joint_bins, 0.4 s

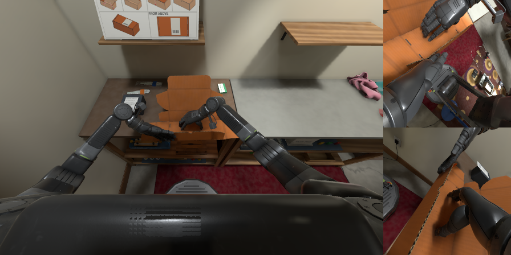R joints 37 14 -46 77 65 -71 -57, 444 0 776, 2 2 -100, -2 100 2, 96, tips 16 -8 123, 21 105 125, 1 109 125, -13 107 122, -28 104 102. L joints 20 38 -29 99 88 -93 30, 291 138 860, -82 -42 -40, -57 51 64, 29, tips 55 -104 75, 29 -145 96, 4 -152 104, -18 -142 101, -40 -123 85. Torso joints 335. Base. Head 0 58. Camera 65 1 1411, 52 0 -86, 0 -100 0

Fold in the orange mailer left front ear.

128 128 128 128 128 128 128 255 127 128 128 128 128 128 129 127 128 128 128 128 128 128 128 127 128 128 130 127 129 129 85 128 128 128 127 130 130 129 126 124 128 128 128 128 128 128 128 128 128 128 128 128
